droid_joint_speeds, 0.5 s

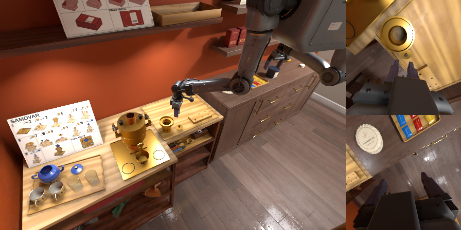R joints -15 6 -5 120 25 -97 -14, 367 -270 1149, 16 -1 -99, -7 -100 0, 94. L joints -3 -6 44 78 7 -72 6, 280 467 933, 0 0 -100, 84 -54 0, 26. Torso joints 783. Base. Camera -565 763 1732, 71 -22 -67, -28 -96 3

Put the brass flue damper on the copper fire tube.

[0.00, 0.00, 0.00, 0.00, 0.00, 0.00, 0.00, 0.00, 0.16, 0.08, 0.01, -0.63, 0.02, 0.46, 0.10, 0.72, 0.000, 0.000, 0.000, 0.000]
